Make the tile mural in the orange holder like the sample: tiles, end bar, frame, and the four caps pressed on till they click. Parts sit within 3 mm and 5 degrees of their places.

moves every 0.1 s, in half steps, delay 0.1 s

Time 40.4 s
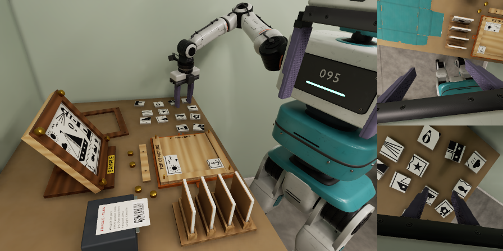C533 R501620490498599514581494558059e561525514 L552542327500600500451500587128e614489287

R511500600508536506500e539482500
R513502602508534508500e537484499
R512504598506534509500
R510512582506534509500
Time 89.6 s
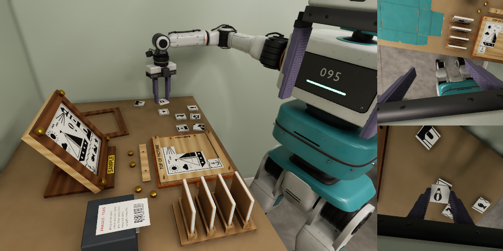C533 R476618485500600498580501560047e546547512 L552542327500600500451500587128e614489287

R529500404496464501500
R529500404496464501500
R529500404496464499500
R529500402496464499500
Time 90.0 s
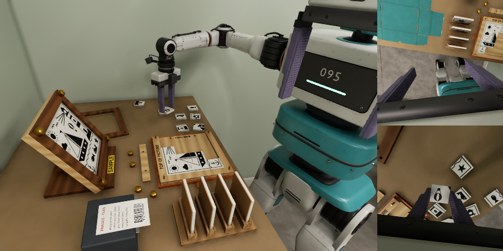C533 R483618464500600496560503580047e544547511 L552542327500600500451500587128e614489287

R529500404496464501500
R529500404496464501500
R529500404496464501500
R529500404496464501500
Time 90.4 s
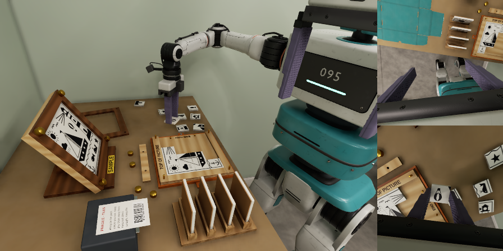C533 R489618443501600495536505593047e536546507 L552542327500600500451500587128e614489287

R529500404496464501500e447488462 Le500500498
R527502404494462501500
R526504407495464503500
R524514422496464501500
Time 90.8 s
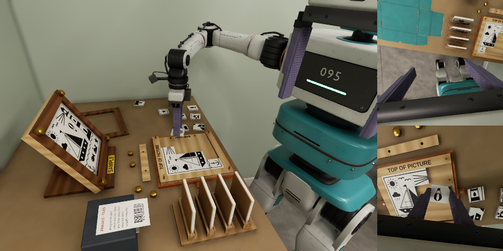C533 R496618422502600492508507599047e524543498 L552542327500600500451500587128e614489287

R516520442497458503500
R509516469495434505500
R504506491496410507500
R500498500496398509500e502496500
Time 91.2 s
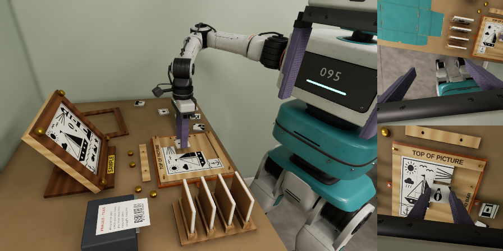C533 R499622411502600491466509594047e516544490 L552542327500600500451500587128e614489287

R499498502499394511500
R500500502499394511500
R500500500499394511500
R500500500499394511500e502494501
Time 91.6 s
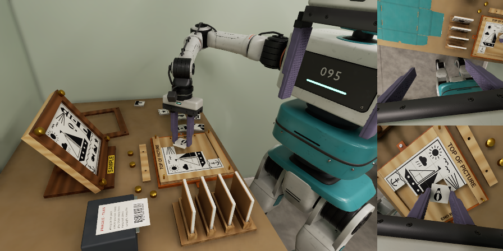C533 R499621412502600491409506541047e516543490 L552542327500600500451500587128e614488287

R500500500499394511500
R500498500498392509500
R500500500498392509500
R500500500497394511500
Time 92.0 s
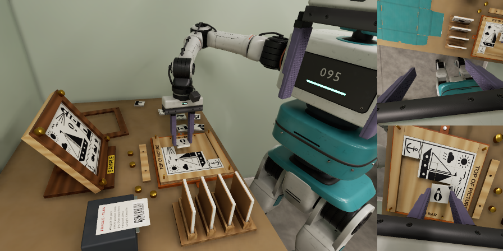C533 R499621412502600491408499462047e516543490 L552542327500600500451500587128e614489287

R500500500497394511500
R500500500499394511500e500496498
R500500500498394509500
R498500500498394509500
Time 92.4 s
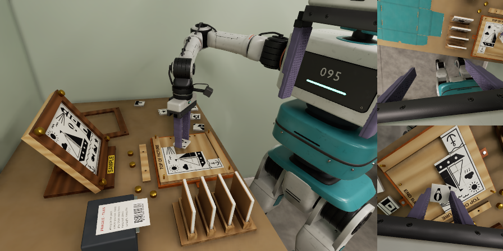C533 R499621412502600491464492407047e516543490 L552542327500600500451500587128e614489287

R500500502498400509500
R500500500498438507500
R500500500499478502500
hold
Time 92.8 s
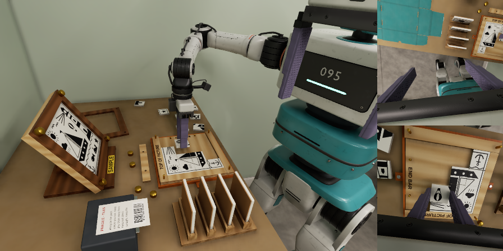C533 R499621412502600490521490403047e516544490 L552542327500600500451500587128e614489287

hold
R500516500500500500504
R502530500500500502500
R502530500e495502497
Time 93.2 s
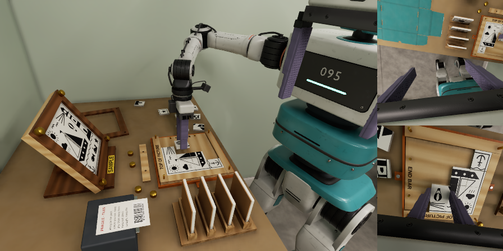C533 R499624412502600491521490403047e516544490 L552542327500600500451500587128e614489287

R500524500e495500497
R498514499e498502499
R496506499e498502499
R496502499e498500499
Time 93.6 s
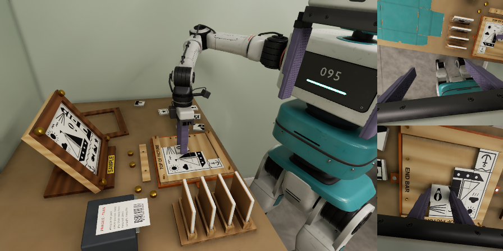C533 R499628412501600491521490403047e516545489 L552542327500600500451500587128e614489287

R498500500500500500510e500500498
R498500500500500500506e500500500
Re500500500
R500500500
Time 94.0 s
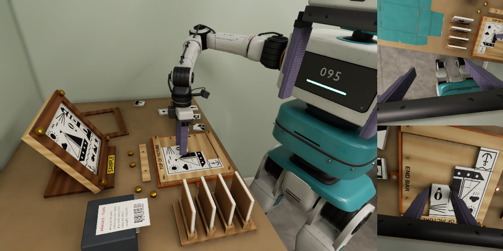C533 R498628412501600491521491403056e515545489 L552542327500600500451500587128e614489287

R500500498
R500500494
R501500489
hold
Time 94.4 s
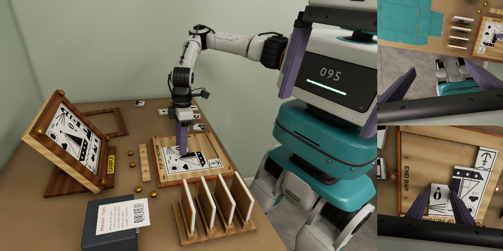C533 R498628411502600491521491403053e515545488 L552542327500600500451500587128e614489287

hold
hold
R500484502
R502468508500502500506
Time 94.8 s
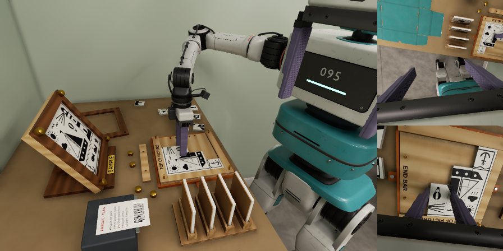C533 R498628410502600491521491403053e514545488 L552542327500600500451500587128e614489287

R515464533501506496500
R530470562503512489500
R537482581505514486500
R542492591505514486500
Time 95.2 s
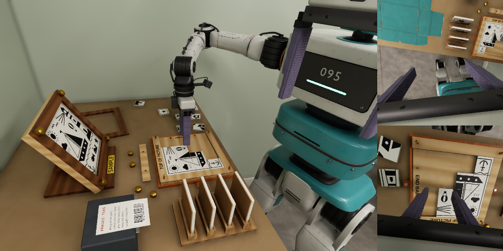C533 R502621420506600492515491401059e520544494 L552542327500600500451500587128e614489287

R544498594507514486500
R545500596507514486500
R543504596507514486500
R542506593507514486500e579514536
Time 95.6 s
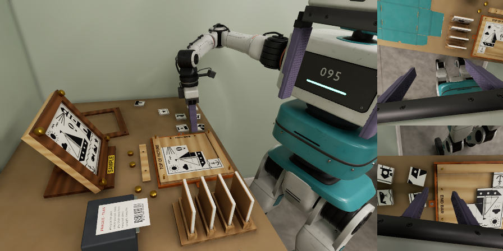C533 R511620438514599494505494400059e537546508 L552542327500600500451500587128e614489287

R536514577509514485500
R527520557509512487500
R514514531506508492500
hold
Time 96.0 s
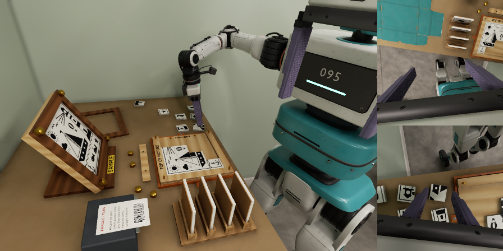C533 R519624456524597498493499400059e551548514 L552542327500600500451500587128e614489287

hold
hold
R500516498
R501532496500498500500
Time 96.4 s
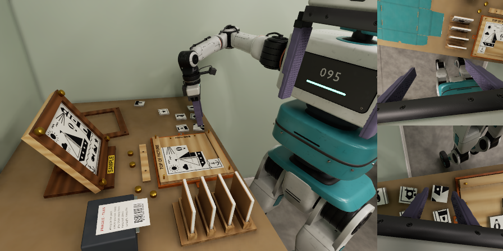C533 R519624456524597498493500400059e551548514 L552542327500600500451500587128e614489287

R501534498
R500526500
R498516500
R500508498
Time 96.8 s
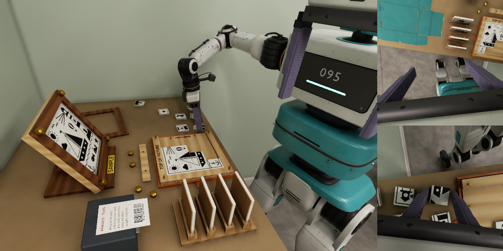C533 R519631456524597498493500400059e549547513 L552542327500600500451500587128e614489287

R500504498
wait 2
R500500500500500500460
R500500500500500500460
R500500500500500500460
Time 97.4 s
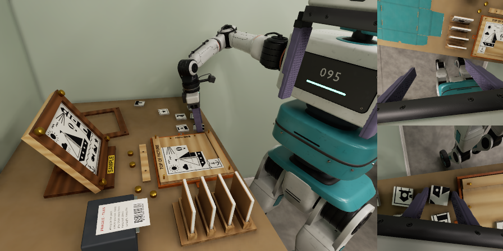C533 R519631455524597498493500400059e548547513 L552542327500600500451500587128e614489287

hold
R500500500500500500460
R500500500500500500490
R500496500500500500490
R500484500500500500490
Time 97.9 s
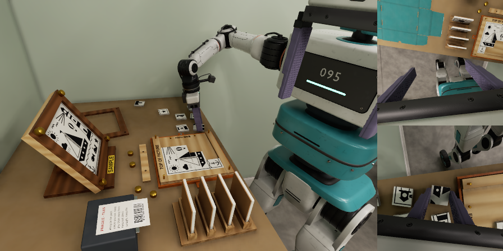C533 R519631455524597498493500400047e548547513 L552542327500600500451500587128e614489287

R499470496500502502500
R496460474498512507500
R491456449494524510500
R486458429493530512500
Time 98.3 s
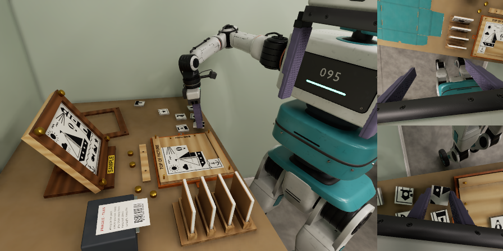C533 R518626453522598497490499401047e550547514 L552542327500600500451500587128e614489287

R483462418493530512500
R484474411490528511500
R483490407488528511500
R482500405488530511500
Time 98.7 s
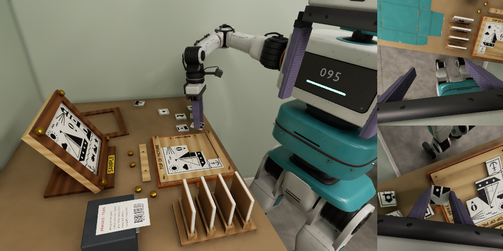C533 R515618436511599488468492405047e543546511 L552542327500600500451500587128e614489287

R483506409488530509500
R485514423487530507500
R490520443487534505500
R494512468491556496500
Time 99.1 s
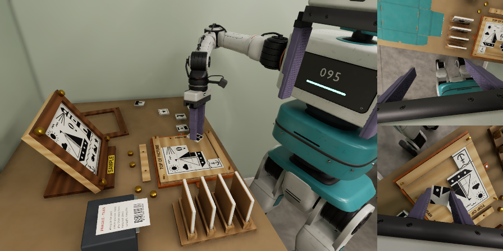C533 R512619417500598478449482416047e531546504 L552542327500600500451500587128e614489287

R498504490494580483500
R500500500496592476500
R500500502496588476500
R500500500499554486500
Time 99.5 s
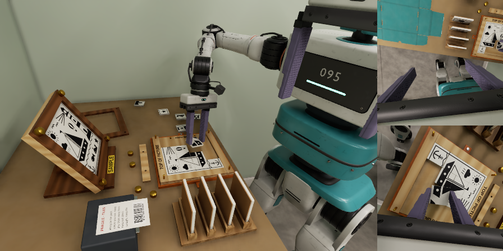C533 R511621413496597474416483448047e530546503 L552542327500600500451500587128e614489287

R500500500
hold
R500500500500500500500
hold
R500502500500500500504
R500516502498500500500
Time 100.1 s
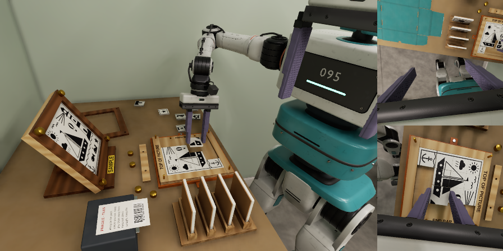C533 R511621413496597475403491478047e529546503 L552542327500600500451500587128e614489287

R500528502
R499528502
R500524500
R501514498
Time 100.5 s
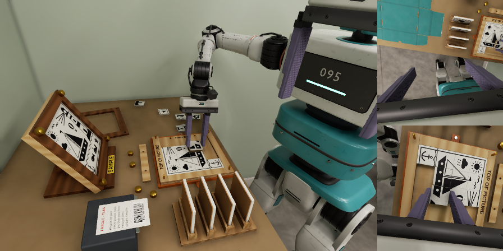C533 R511626413496596474403490478047e530547503 L552542327500600500451500587128e614489287

R501506498
R501502498
R501502498500500500510
R500500498500500500506
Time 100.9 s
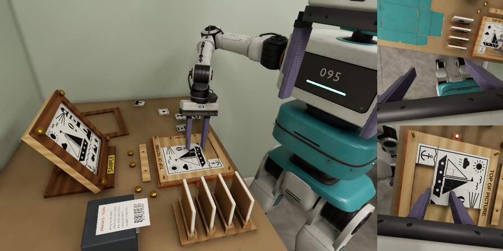C533 R511628412496596474403490478047e529547502 L552542327500600500451500587128e614489287

hold
hold
hold
hold
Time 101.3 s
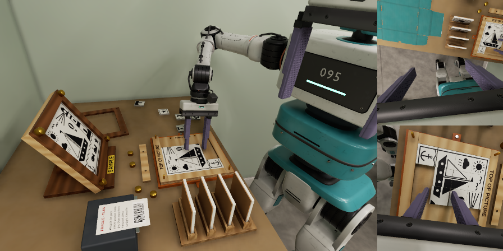C533 R511628412496596474403490478056e529547502 L552542327500600500451500587128e614489287

hold
R496500499
R491500496
hold
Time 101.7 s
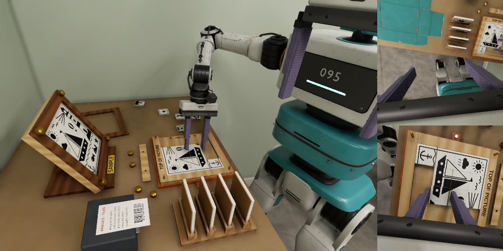C533 R511628412496596474403490478053e528547502 L552542327500600500451500587128e614489287

hold
R498500500
hold
R500498500
R502484501
R504468507500500500506
